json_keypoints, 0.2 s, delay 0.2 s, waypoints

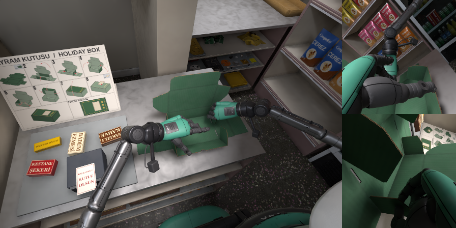R 531 -153 46, 62 2 -78, 4 100 5, 0, tips 17 38 106, 19 51 107, 6 45 63, -10 43 56, -22 42 51. L 401 30 140, 8 -48 -87, -2 88 -48, 50, tips 67 -29 117, 20 -124 115, 4 -64 116, -11 -45 97, -21 -39 74. Base. Camera 148 205 696, 54 -21 -81, -29 -95 5
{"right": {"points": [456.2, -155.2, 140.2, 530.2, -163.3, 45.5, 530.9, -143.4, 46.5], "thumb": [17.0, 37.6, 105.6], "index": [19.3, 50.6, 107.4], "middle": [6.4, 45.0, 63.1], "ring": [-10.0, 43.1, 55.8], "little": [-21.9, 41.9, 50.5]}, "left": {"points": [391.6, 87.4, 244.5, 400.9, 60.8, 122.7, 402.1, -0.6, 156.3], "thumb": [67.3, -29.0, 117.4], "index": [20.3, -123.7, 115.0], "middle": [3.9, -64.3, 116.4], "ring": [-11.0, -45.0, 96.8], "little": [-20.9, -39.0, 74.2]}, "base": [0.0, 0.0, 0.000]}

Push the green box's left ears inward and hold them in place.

{"right": {"points": [457.4, -156.7, 135.0, 530.8, -164.3, 39.9, 531.5, -144.3, 40.9], "thumb": [18.6, 49.4, 99.6], "index": [22.6, 37.9, 98.6], "middle": [6.3, 44.0, 64.3], "ring": [-10.3, 42.5, 56.1], "little": [-21.4, 41.5, 50.9]}, "left": {"points": [392.4, 86.7, 243.0, 402.0, 51.1, 126.2, 402.8, 8.0, 149.7], "thumb": [56.3, -104.0, 74.4], "index": [26.4, -140.7, 101.0], "middle": [3.9, -148.3, 106.4], "ring": [-21.0, -143.0, 99.8], "little": [-40.9, -118.0, 90.2]}, "base": [0.1, 0.0, 0.000]}
